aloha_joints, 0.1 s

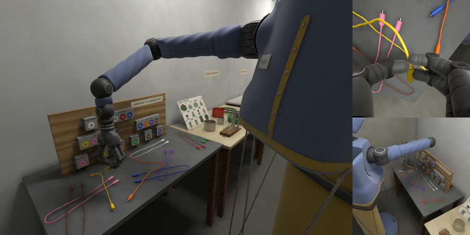R joints 91 47 -115 105 -62 -2 -6, 708 -270 141, -2 10 -99, -89 45 6, 1, tips 0 -15 159, 15 5 160, -15 13 160. Torso joints 880. Base. Camera 501 461 610, -13 -94 -31, -99 13 0
[1.589, 0.813, -2.012, 1.832, -1.074, -0.031, -0.111, 0.01, 0.000, -0.015, 0.159, 0.015, 0.005, 0.160, -0.015, 0.013, 0.160, 0.880, 0.000, 0.000, 0.000]

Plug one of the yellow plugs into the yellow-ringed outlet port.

[1.578, 0.891, -1.983, 1.876, -1.089, -0.078, 0.122, 0.00, 0.000, -0.005, 0.153, 0.015, -0.001, 0.156, -0.015, 0.004, 0.156, 0.880, 0.000, 0.000, 0.000]
